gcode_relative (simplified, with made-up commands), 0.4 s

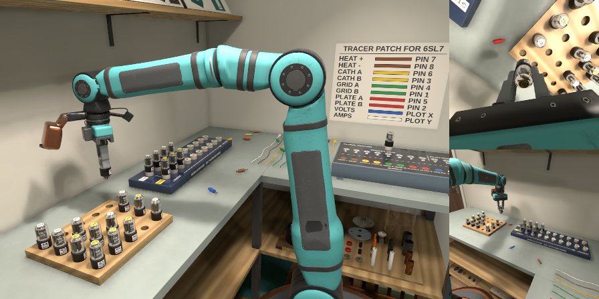R 684 -111 169, 0 0 -100, -64 77 0, 28. Base. Camera 227 745 514, 11 -94 -33, -99 -11 -2

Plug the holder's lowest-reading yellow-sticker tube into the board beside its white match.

G91 G1 X-38.9 Y-82.2 Z-0.2 A0.1 B0.2 C-3.6 S0.3
